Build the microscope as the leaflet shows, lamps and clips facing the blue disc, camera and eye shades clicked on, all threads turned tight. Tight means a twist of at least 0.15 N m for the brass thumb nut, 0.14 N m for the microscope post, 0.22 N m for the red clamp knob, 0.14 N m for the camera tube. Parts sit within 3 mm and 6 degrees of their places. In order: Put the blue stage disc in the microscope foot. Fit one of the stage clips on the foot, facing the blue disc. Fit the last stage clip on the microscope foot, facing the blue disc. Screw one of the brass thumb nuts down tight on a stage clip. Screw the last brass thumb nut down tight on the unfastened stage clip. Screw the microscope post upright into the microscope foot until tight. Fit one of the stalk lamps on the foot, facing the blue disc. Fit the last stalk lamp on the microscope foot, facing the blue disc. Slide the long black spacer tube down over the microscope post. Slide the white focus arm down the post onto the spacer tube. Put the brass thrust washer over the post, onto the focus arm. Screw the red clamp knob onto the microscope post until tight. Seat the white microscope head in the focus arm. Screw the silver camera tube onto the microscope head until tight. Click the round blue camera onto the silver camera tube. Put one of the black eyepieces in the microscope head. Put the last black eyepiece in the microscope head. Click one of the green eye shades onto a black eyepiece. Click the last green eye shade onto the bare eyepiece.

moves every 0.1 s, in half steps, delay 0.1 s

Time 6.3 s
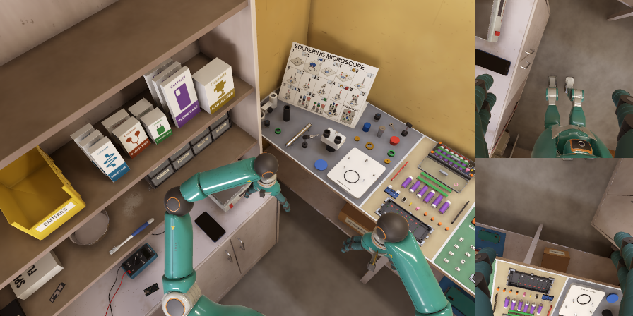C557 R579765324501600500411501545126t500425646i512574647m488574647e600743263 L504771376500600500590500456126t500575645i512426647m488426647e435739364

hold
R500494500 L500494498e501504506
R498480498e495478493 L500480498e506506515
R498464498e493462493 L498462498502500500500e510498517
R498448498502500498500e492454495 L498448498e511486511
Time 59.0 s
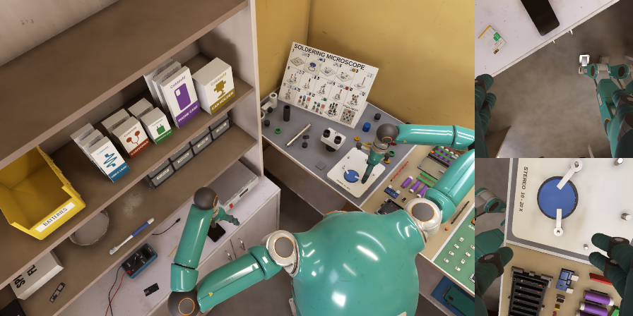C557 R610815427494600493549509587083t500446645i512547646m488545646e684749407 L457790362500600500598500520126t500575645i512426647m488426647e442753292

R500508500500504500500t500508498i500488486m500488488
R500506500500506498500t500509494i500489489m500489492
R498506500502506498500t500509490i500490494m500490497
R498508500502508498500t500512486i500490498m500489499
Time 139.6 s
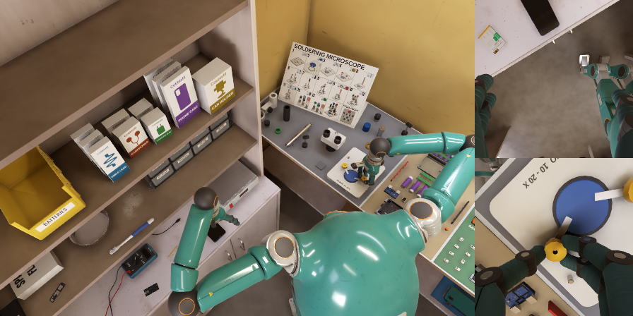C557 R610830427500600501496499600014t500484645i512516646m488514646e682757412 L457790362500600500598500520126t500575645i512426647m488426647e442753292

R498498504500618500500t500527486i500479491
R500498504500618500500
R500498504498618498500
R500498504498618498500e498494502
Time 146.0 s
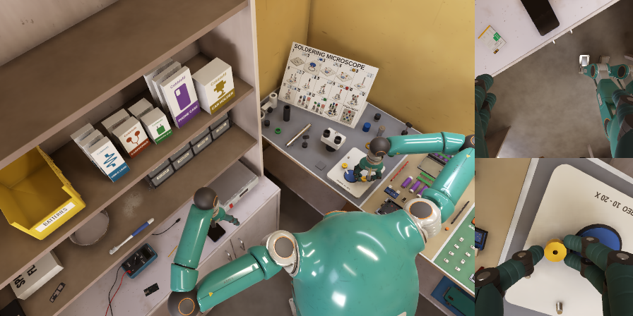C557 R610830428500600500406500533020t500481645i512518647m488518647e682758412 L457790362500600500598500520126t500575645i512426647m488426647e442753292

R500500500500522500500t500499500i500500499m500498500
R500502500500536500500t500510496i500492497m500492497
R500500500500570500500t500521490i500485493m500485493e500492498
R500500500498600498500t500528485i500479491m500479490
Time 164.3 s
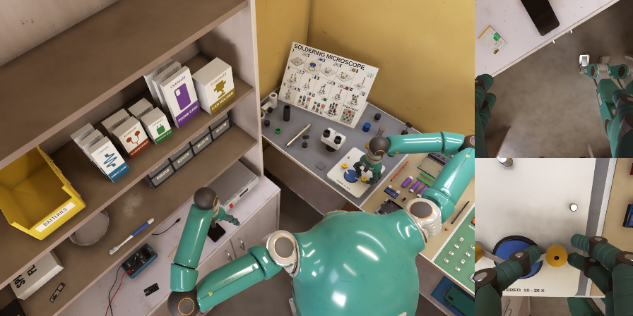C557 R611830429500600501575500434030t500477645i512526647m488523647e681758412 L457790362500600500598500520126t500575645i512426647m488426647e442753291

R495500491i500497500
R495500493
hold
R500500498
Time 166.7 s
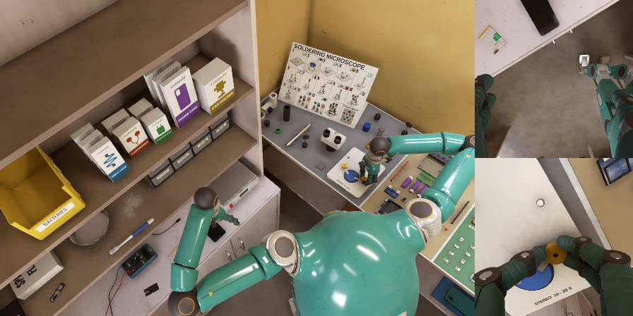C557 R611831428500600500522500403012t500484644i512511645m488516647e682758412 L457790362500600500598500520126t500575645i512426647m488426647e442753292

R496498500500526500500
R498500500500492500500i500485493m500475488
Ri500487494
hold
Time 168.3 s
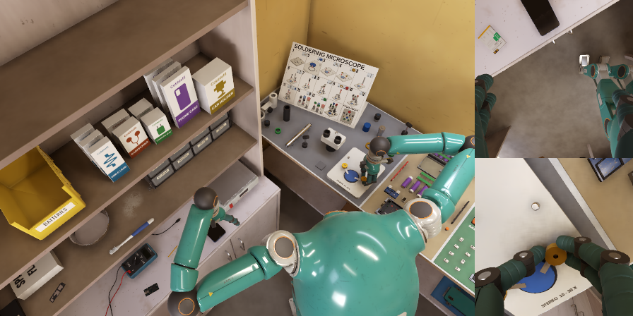C557 R611831428500600500516500401017t500482645i512511646m488520647e682759412 L457790362500600500598500520126t500575645i512426647m488426647e442753292

Rt500492500i500514500m500507499
Rt500494501i500517501m500505500
Ri500516501m500503500
Ri500505500
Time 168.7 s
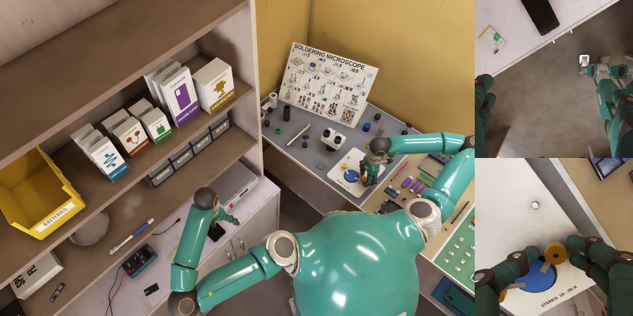C557 R611831428500600500516500401033t500475645i512524646m488525647e682759412 L457790362500600500598500520126t500575645i512426647m488426647e442753292

Rt500499500i500499500
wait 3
R500496500
R500480500
R498458504
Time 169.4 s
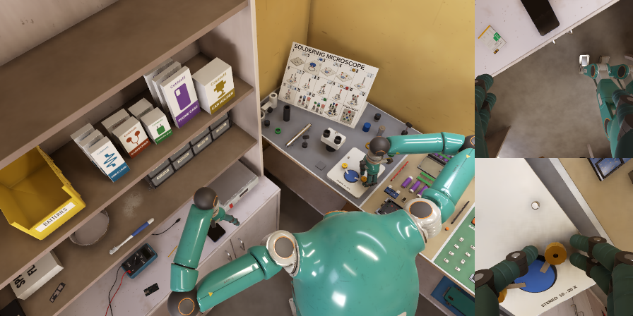C557 R611830428500600500516500401035t500474645i512525646m488525647e682759412 L457790362500600500598500520126t500575645i512426647m488426647e442753292

R484430518502496500500
R468412535502492500500
R450410553502488502500
R438420568504484502500
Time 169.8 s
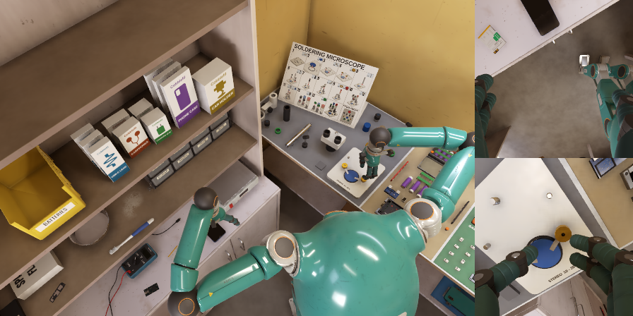C557 R608817432500600501518501402035t500474645i512525646m488525647e679754413 L457790362500600500598500520126t500575645i512426647m488426647e442753292

R429430579504482500500e424482550
R427438583504482500500e416480547
R422444586506482503500
R422450586508480503500
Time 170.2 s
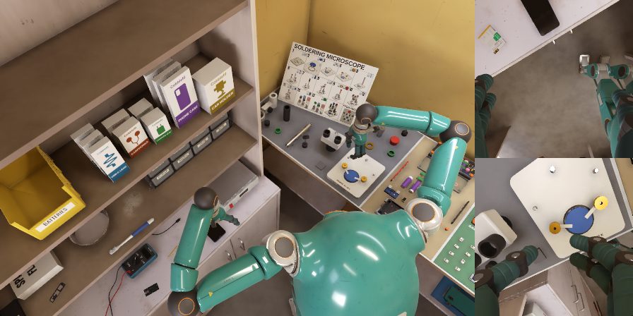C557 R593800449499600503531503405035t500474645i512525646m488525647e664750424 L457790362500600500598500520126t500575645i512426647m488426647e442753292

R422454588508480503500
R422460588506480503500
R420478590506480503500
R420502590508482503500
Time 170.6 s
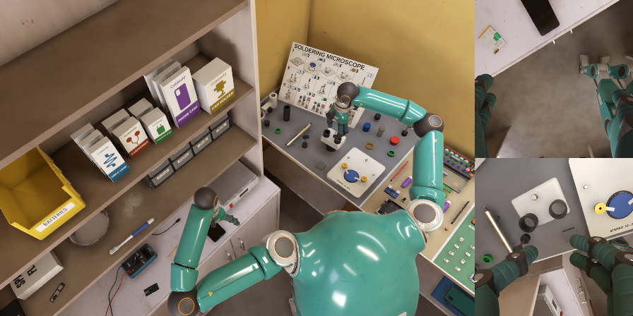C557 R576790468497600506545507411035t500474645i512525646m488525647e643748431 L457790362500600500598500520126t500575645i512426647m488426647e442753292

R424534586508482503500
R433562579508482503500
R442588570506484505500
R449602563506486505500
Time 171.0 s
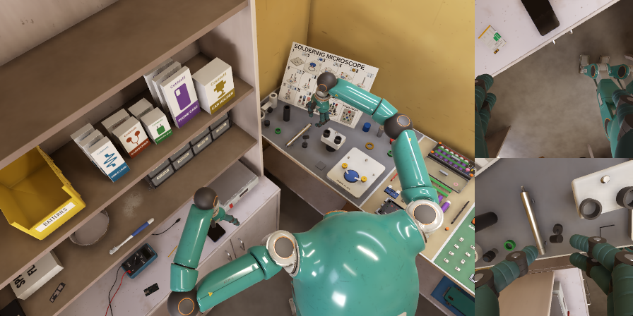C557 R560795486494599508557510418035t500474645i512525646m488525647e619752434 L457790362500600500598500520126t500575645i512426647m488426647e442753292

R460602550506488503500
R468596539506490503500
R481582526504494500500
R491564513
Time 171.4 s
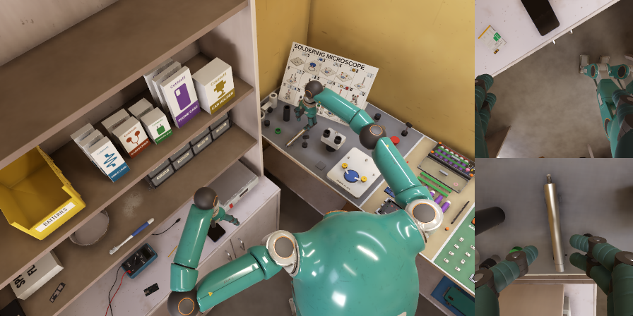C557 R550816497491599510564513425035t500474645i512525646m488525647e600763431 L457790362500600500598500520126t500575645i512426647m488426647e442753292

R497538506502500500500
R502516502
hold
hold
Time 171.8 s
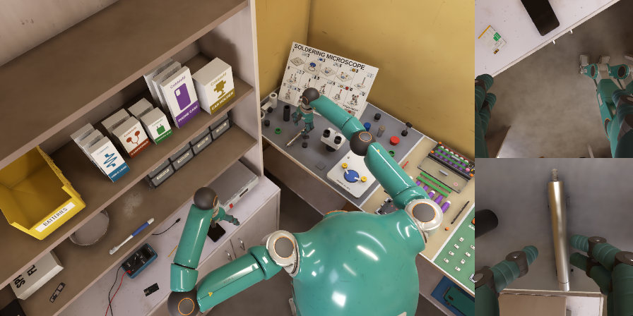C557 R549825498491599510565514426035t500474645i512525646m488525647e595768429 L457790362500600500598500520126t500575645i512426647m488426647e442753291

R500504500
R502514500500496500500
R504528500500494500500
R504540498500494500500
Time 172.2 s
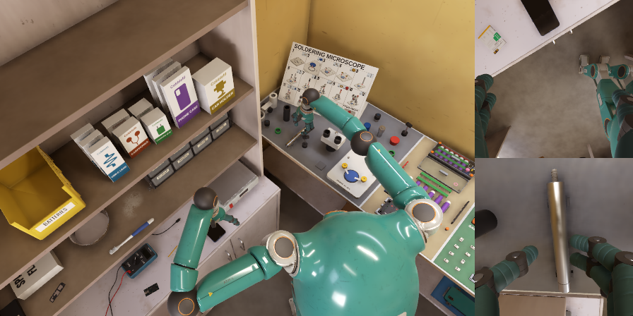C557 R549826499490599510566514426035t500474645i512525646m488525647e595769430 L457790362500600500598500520126t500575645i512426647m488426647e442753291

R502546498500494500500
R502538500
R500528500
R500514500
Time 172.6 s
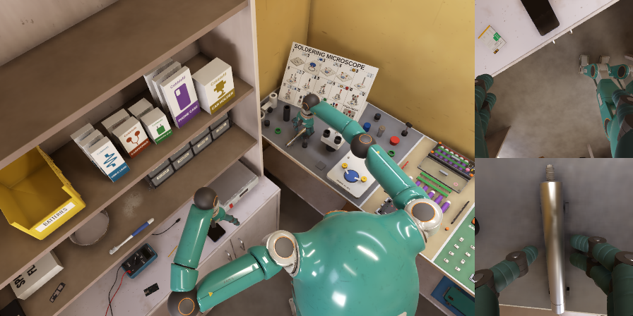C557 R550835498490599510569514429035t500474645i512525646m488525647e596773430 L457790362500600500598500520126t500575645i512426647m488426647e442753291

hold
Ri500501501
hold
Rt500504500i500498501m500497501
Rt500505500i500497501m500496501
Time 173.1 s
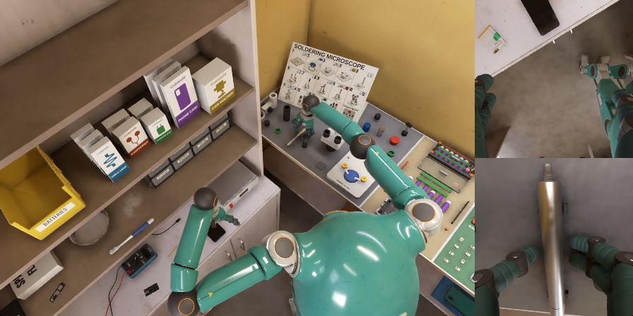C557 R550835498490599510569514429034t500474645i512524646m488524646e595774429 L457790362500600500598500520126t500575645i512426647m488426647e442753291

Ri500497501
Rt500505500i500496500m500495500
Rt500504500i500496500m500495500
Rt500499500i500496500m500495500
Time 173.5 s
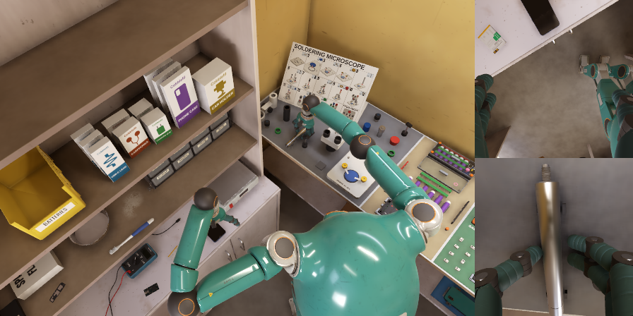C557 R550835498491599510569513429027t500479645i512522646m488522647e595774429 L457790361500600500598500520126t500575645i512426647m488426647e442753291

Rt500499500m500495500
Rm500495500
Rm500495500
Rm500498500
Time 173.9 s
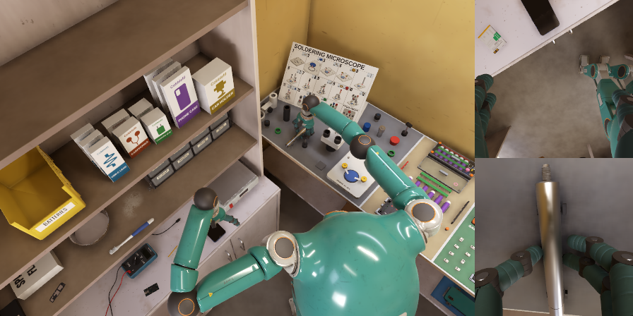C557 R550835498491599510569513429024t500478646i512522646m488516647e595774429 L457790361500600500598500520126t500575645i512426647m488426647e442753291

Rt500507498i500496499m500495498
Rt500521491i500485495m500485493
Rt500532483i500475490m500475487
Rt500532482i500477490m500471486
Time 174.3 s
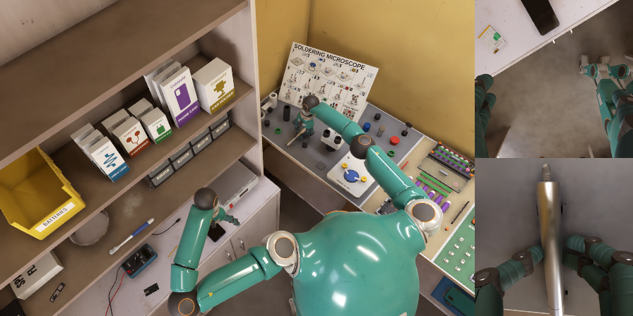C557 R550836498491599510569514429018t500482645i512518645m488516646e595774429 L457790362500600500598500520126t500575645i512426647m488426647e442753291

R498504502m500470486
R498482504m500470485
R498452504502500500500
R504416496506500497500
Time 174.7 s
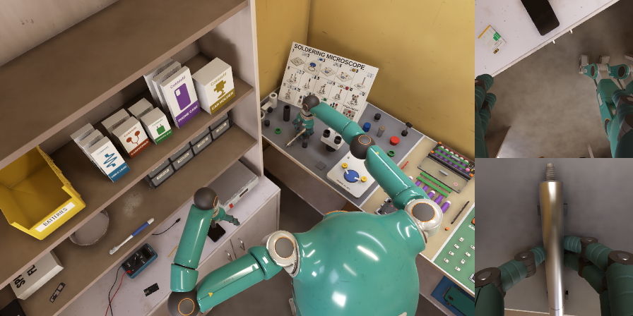C557 R550835498490599510569513429015t500484644i512516644m488516646e595774429 L457790362500600500598500520126t500575645i512426647m488426647e442753291

R516398486509502491500
R531392475514508481500
R542394468519512474500
R551398461526514467500
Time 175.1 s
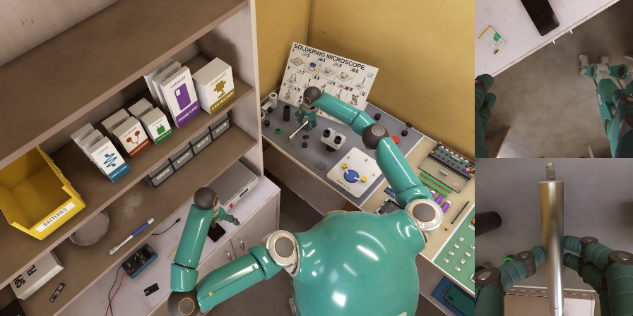C557 R554815496499598517568514428015t500484644i512516644m488516646e607762433 L457790362500600500598500520126t500575645i512426647m488426647e442753291

R557400456529514459500
R562400452531516453500
R562402450532518449500e498422478
R568412449532520447500e488406466
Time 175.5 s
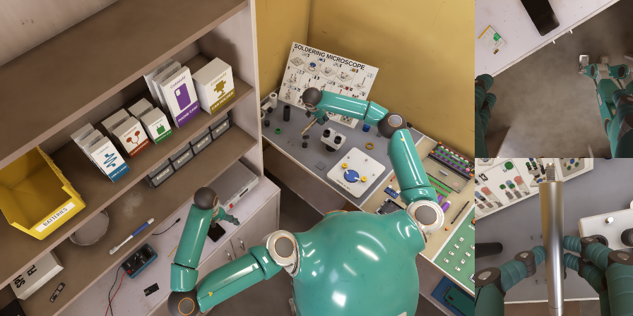C557 R567794487529588536563511423015t500484644i512516644m488516646e615745432 L457790362500600500598500520126t500575645i512426647m488426647e442753291

R577420444532520445500e483394452 Le500500498
R587444439530520443500e480400445
R596472434528520445500e472418447
R600504434524520446500e464448458
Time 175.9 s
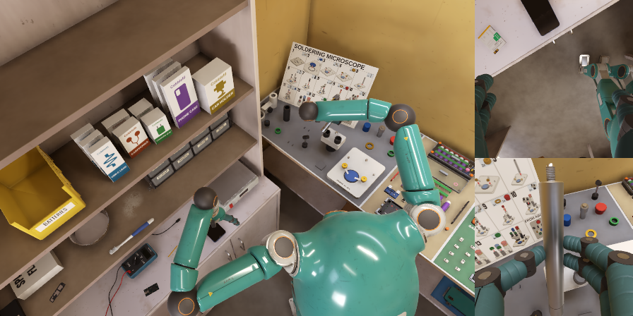C557 R584777475565559548555507417015t500484644i512516644m488516646e613725423 L457790362500600500598500520126t500575645i512426647m488426647e442753291

R602530435522520446500e456480475
R598554436520520450500e456516499
R589570441517518454500e443538508
R571590454512514463500t500529484i500478490e440564520
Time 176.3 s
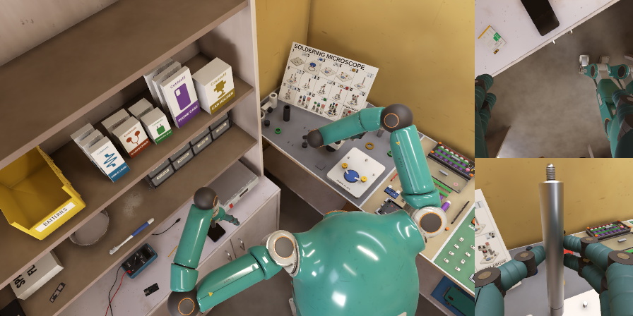C557 R606781461587521544544503410015t500484644i512516644m488516646e606719417 L457790362500600500598500520126t500575645i512426647m488426647e442753291

R545596471509508477500
R524592483503506488500
R507570493
R500540498
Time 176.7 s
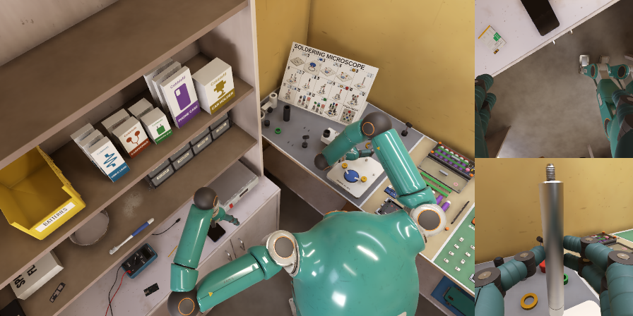C557 R617800454592500538538501408015t500484644i512516644m488515646e596735423 L457790362500600500598500520126t500575645i512426647m488426647e442753291

R498514498500500500500
hold
hold
hold
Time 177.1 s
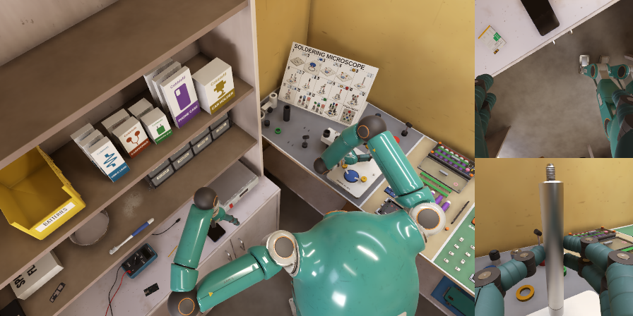C557 R617806453593500538538500407015t500484644i512516644m488515646e594740424 L457790362500600500598500520126t500575645i512426647m488426647e442753291

R500500500498500500500
R500500500496500500500
R500502498496500502500
R500502498
R500504500
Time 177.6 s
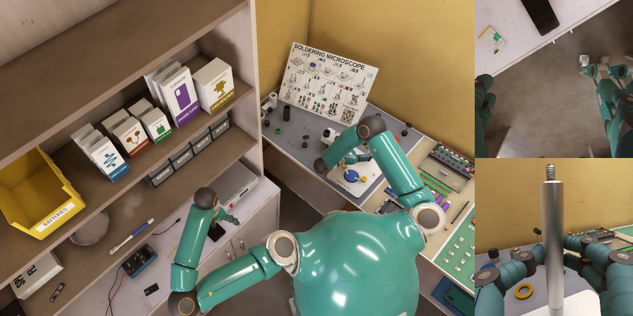C557 R617806453593501538538499407015t500484644i512516644m488515646e595739425 L457790362500600500598500520126t500575645i512426647m488426647e442753291

R500504500
R500504500
R500504500
R500506500
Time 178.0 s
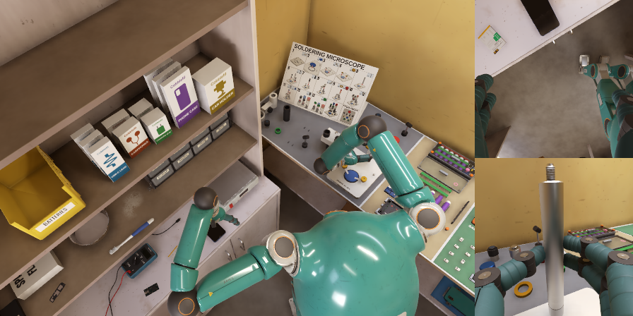C557 R617807453593501537538498407015t500484644i512516644m488515646e595740425 L457790362500600500598500520126t500575645i512426647m488426647e442753291

R500510500
R500514500
R500518500
R500500500500500500500
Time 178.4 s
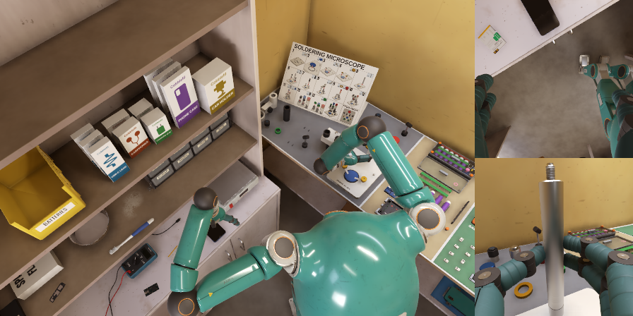C557 R617807453593500537537499407015t500484644i512516644m488515646e594741425 L457790362500600500598500520126t500575645i512426647m488426647e442753291

R500498500498500502500t500531482i500479491m500472486
hold
hold
hold
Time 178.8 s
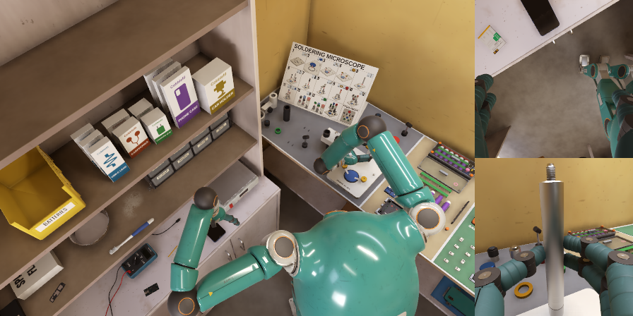C557 R617807453593501537537499407015t500484644i512516644m488516646e595740425 L457790362500600500598500520126t500575645i512426647m488426647e442753292

hold
hold
R500502498
hold
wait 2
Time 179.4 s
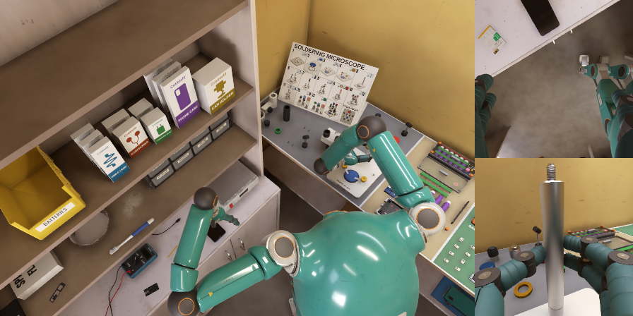C557 R617807453593501537537499407015t500484644i512516644m488516646e595741425 L457790362500600500598500520126t500575645i512426647m488426647e442753291

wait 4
R498500500
hold
hold
hold
R500504502
R500506502
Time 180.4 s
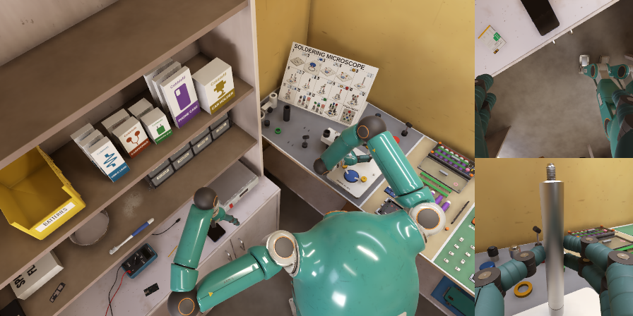C557 R617807453593501537537499407015t500484644i512516645m488516646e594740425 L457790362500600500598500520126t500575645i512426647m488426647e442753291

R500506500
R500506498
R500508498
R502506500
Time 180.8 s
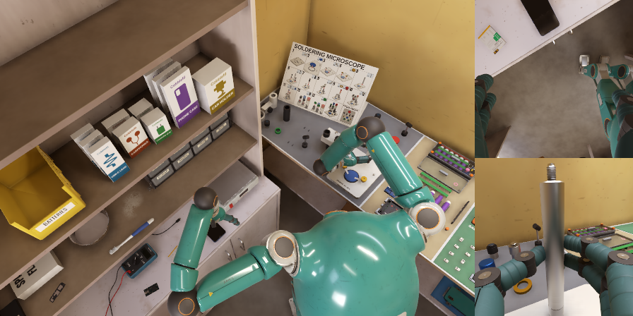C557 R617809453593501537537499407015t500484644i512516645m488516646e594742425 L457790362500600500598500520126t500575645i512426647m488426647e442753291

R502510502
R502514502
R500500502500500500500
R502498502498500502500
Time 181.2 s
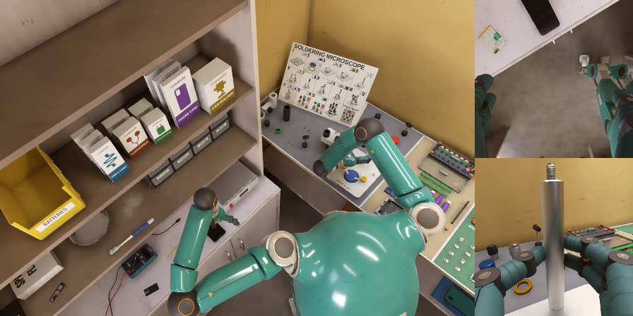C557 R617809453593500537537499407015t500484643i512516645m488516646e594743425 L457790361500600500598500520126t500575645i512426647m488426647e442753291

R502500502t500530483i500478490m500471486
hold
hold
hold
hold
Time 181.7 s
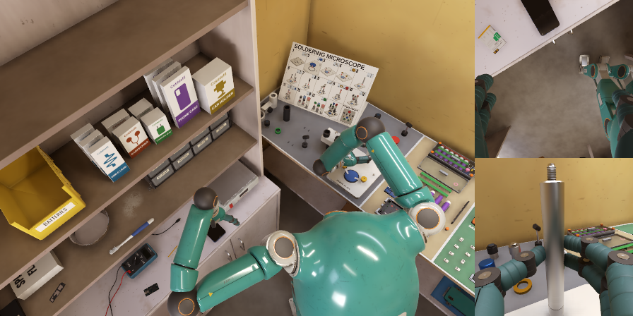C557 R617809453593501537537498407015t500484643i512517645m488516646e594742425 L457790362500600500598500520126t500575645i512426647m488426647e442753291

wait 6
R502504502
R502506502
R502508502
hold
hold
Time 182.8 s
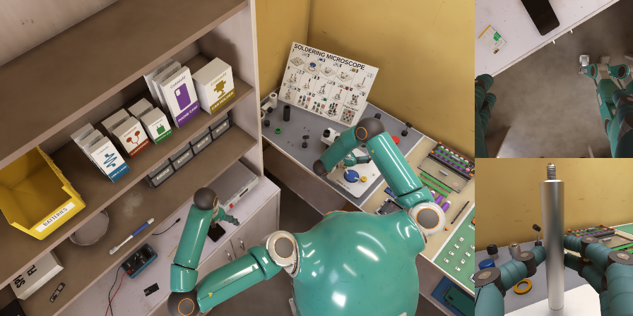C557 R617809453593500537537499407015t500484643i512516645m488516646e594743425 L457790362500600500598500520126t500575645i512426647m488426647e442753291

R502506500t500520491i500485494m500480492
R500506500t500505498i500496499m500495499
Rt500499500i500501500m500501500
Rt500498500i500502500m500502500
R502504500t500497500i500503500m500503500
Rt500495500i500505500m500506499
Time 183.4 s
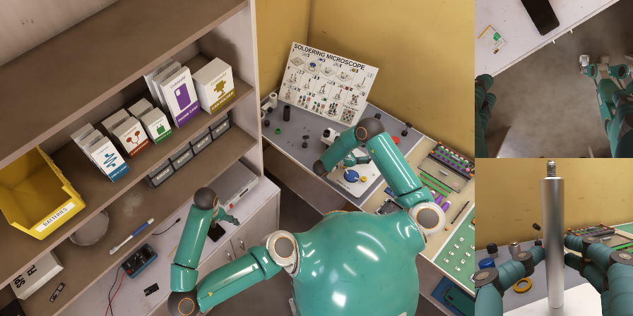C557 R617810453593501537537498407020t500481644i512519645m488518647e594743425 L457790362500600500598500520126t500575645i512426647m488426647e442753292

Rt500492501i500507501m500508500
R500498500500498502500t500494501i500505501m500506500
R500492502495496513500
R500486502489496525500
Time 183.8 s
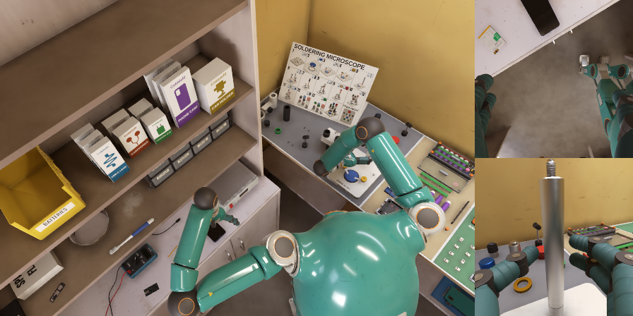C557 R617810453592503538538499408034t500474645i512525646m488525647e594743425 L457790362500600500598500520126t500575645i512426647m488426647e442753291

R502480500484496534500
R502478500481494542500
R502472502479492548500t500499501
R504468502474490553500
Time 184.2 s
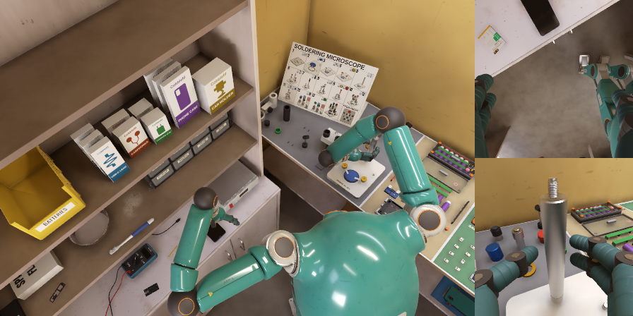C557 R617806453586533540543499410035t500474645i512525646m488526647e606729424 L457790362500600500598500520126t500575645i512426647m488426647e442753291

R506466503470490557500e659452477
R506468503470490557500e670480474
R507468507468490557500e670506468
R509468507466490557500e649522462
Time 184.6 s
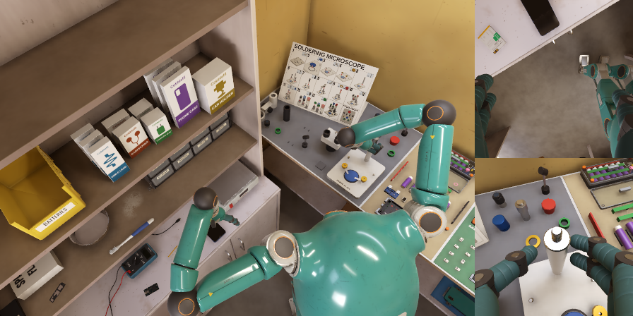C557 R617800453560573534550499414036t500473646i512525646m488526647e638718418 L457790362500600500598500520126t500575645i512426647m488426647e442753291

R509468507468492553500
R510472505468492551500
R508482505469490547500
R506494505471492541500
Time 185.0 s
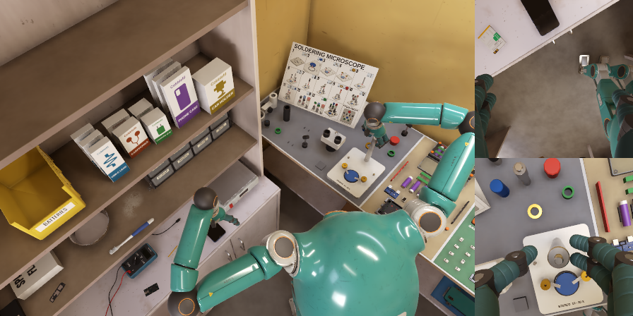C557 R618795454523596516556500417036t500473646i512525646m488526647e665723410 L457790362500600500598500520126t500575645i512426647m488426647e442753291

R504500504476494534500
R504500502481494526500
R502500502488496515500
hold
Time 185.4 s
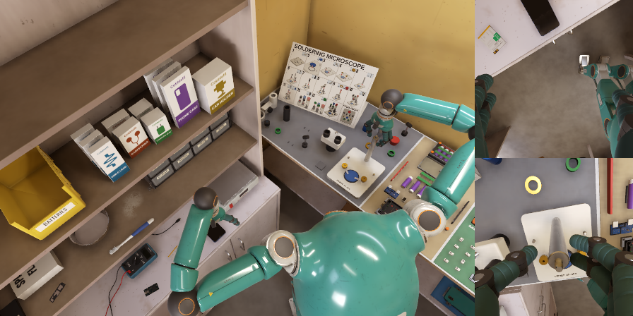C557 R618795454500600500561500420036t500473646i512525646m488526647e674729406 L457790362500600500598500520126t500575645i512426647m488426647e442753291

hold
hold
hold
R501502494502502498500t500506500i500496501m500495500
R501502490
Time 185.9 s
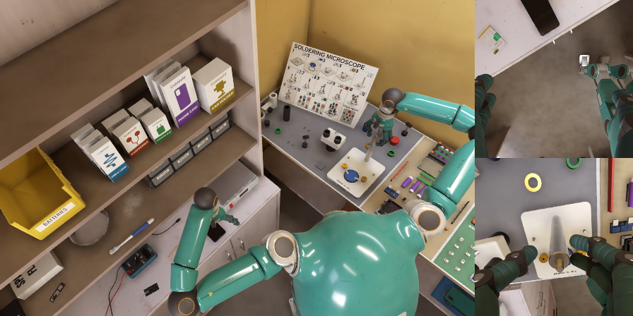C557 R618795454499600499561500421036t500473646i512525646m488526647e675729406 L457790362500600500598500520126t500575645i512426647m488426647e442753292

R501502492500502498500t500506500i500496500m500495500
R500500498500504498500t500506500i500494500m500495500
R500500500500508500500t500506500i500494500m500495500
R500500500500512500500t500506500i500495500m500495500
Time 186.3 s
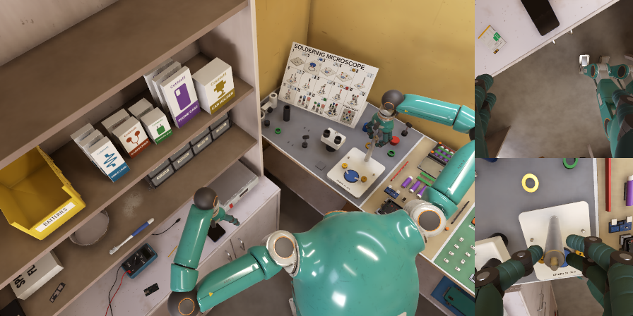C557 R618795453500600500559500419023t500480646i512521647m488520647e675729406 L457790362500600500598500520126t500575645i512426647m488426647e442753292

R500500500500522500500t500501500i500494500m500495500e496490498
R500500500500538500500i500494500m500495500
R502500498500566500500t500500499i500494500m500494500
R502502500498592500500t500508497i500496498m500496498
